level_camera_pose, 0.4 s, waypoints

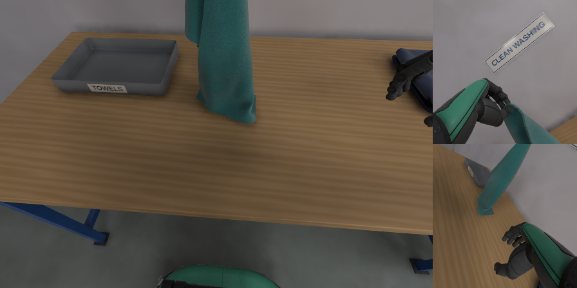R 326 245 250, -4 100 7, -50 -8 86, 51, tips 14 14 125, 21 80 126, 4 81 125, -13 81 122, -28 83 109. L -2 -48 492, 10 74 67, -10 68 -73, 1, tips 14 -41 122, 21 -58 125, 4 -57 125, -12 -52 121, -27 -54 109. Base. Head 5 45. Camera 448, -1 81 58, 100 1 0
R581561313496600507450492586051t500500500i500500500m500500500r500500500l500500500 L499488373510574567490568427001t500500500i500500500m500500500r500500500l500500500 B500500500 E500500

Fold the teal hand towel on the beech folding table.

R581561313496600507450492586052i500499500 L494497381512575565487566426000t503494497i500506498m500503499 B500499500 E500499
